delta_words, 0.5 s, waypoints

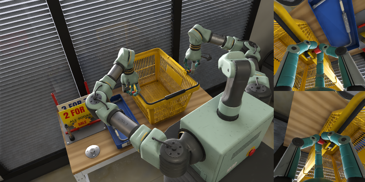R 260 796 1039, -5 100 -2, -92 -5 -39, 10, tips 0 -7 146, 15 5 146, -15 6 145. L -91 798 874, 3 100 2, -90 4 -44, 10, tips 0 7 146, 15 -6 145, -15 -6 145. Base. Camera 1054, -6 67 74, 100 8 0

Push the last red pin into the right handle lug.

R left 11 up 2 near 6 tipaway 0 close 10t500507496i486496493m513496494 L right 12 up 2 away 6 tipaway 0 close 10t500492496i487502495m512504494 B500500500
